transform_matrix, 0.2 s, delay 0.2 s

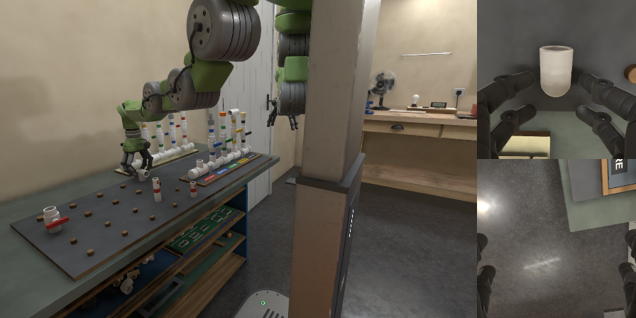R 262 -543 184, 0 0 -100, 99 -16 0, 126, tips 18 -74 147, 18 74 147, -18 74 147, -18 -74 147. L 658 52 52, 0 0 -100, 0 100 0, 41, tips 18 28 147, 18 -28 147, -18 -28 147, -18 29 147. Base. Camera -234 632 417, 52 -79 -31, -84 -54 -2
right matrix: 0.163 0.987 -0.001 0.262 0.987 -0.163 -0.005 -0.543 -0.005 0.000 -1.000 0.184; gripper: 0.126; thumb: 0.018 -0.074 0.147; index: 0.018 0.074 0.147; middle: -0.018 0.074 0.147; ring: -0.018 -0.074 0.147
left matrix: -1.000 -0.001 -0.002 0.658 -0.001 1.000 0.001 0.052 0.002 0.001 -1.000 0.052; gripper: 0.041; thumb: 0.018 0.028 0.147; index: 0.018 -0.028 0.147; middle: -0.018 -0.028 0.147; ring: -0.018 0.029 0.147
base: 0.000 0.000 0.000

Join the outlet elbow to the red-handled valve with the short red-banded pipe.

left matrix: -1.000 -0.001 -0.002 0.657 -0.001 1.000 0.001 0.052 0.002 0.001 -1.000 0.052; gripper: 0.009; thumb: 0.018 0.006 0.141; index: 0.018 -0.001 0.139; middle: -0.018 -0.002 0.139; ring: -0.018 0.001 0.139
